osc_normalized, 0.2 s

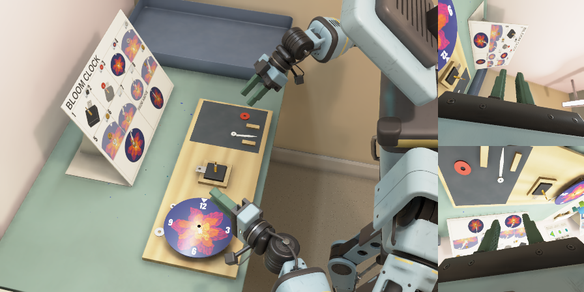R 450 -256 966, 55 43 -72, -51 85 12, 43. L 452 152 1008, 84 -54 3, 4 12 99, 19. Base. Camera 301 901 2031, 13 -66 -74, -97 -23 3

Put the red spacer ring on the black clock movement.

[0.045, -0.209, -0.234, -0.095, -0.012, -0.134, 0.22, -0.152, -0.017, -0.271, 0.084, 0.125, 0.229, 0.66, 0.000, 0.000, 0.000]
